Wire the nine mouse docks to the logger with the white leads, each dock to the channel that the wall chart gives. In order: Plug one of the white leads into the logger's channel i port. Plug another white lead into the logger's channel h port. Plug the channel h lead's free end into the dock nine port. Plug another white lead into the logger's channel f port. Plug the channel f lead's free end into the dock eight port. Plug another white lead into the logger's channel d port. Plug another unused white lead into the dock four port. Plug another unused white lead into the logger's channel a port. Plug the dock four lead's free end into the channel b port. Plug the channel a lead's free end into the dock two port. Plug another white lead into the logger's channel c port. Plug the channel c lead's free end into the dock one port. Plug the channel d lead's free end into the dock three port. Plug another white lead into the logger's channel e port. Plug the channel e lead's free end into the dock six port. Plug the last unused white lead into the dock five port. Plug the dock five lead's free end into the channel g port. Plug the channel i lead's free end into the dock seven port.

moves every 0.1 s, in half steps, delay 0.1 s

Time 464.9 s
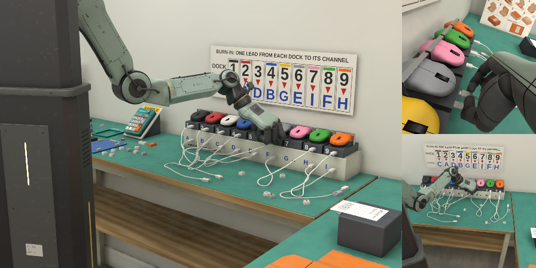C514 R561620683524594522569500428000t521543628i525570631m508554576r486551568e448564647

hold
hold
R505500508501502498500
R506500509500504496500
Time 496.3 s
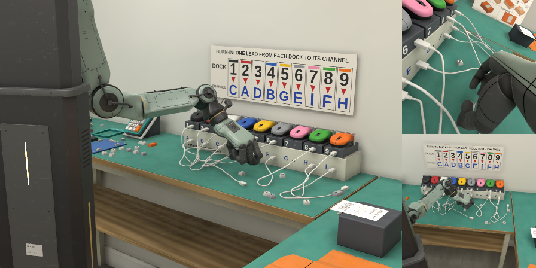C514 R538633668517597517570500429016t522532629i523581631m508552589r487548579e428573635

R484538485500508500500
R484542485500508500500
R489532488500506500500
R493518493
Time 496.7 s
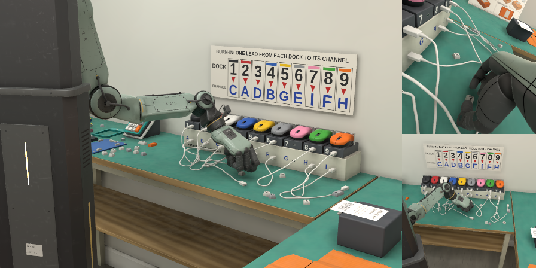C514 R535640665517597517567501426016t522532629i523581631m508552589r487548579e427573634

hold
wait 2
Rt500503500i500496500
Rt500505500i500495500
Ri501495500
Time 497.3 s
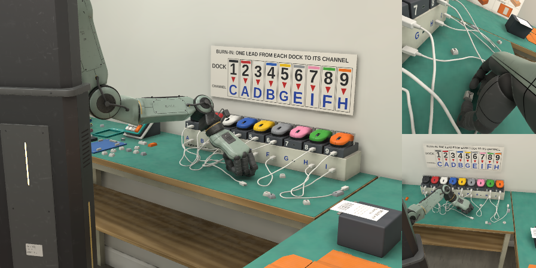C514 R534642664518597516566501425014t522533629i523579631m508552589r487548579e426573634

Ri501495500
Ri501495500
Rt500501500i500495500
Rt500502500i500495500
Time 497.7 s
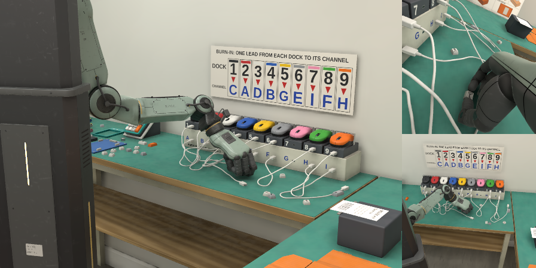C514 R534642664518597516566501425006t522537629i524572631m508552589r487548579e426573634

Rt500503500i500495500
Rt500503500i501495500
Rt500500499i500499499
R498502499t501502498i501497497m500500498r500500499
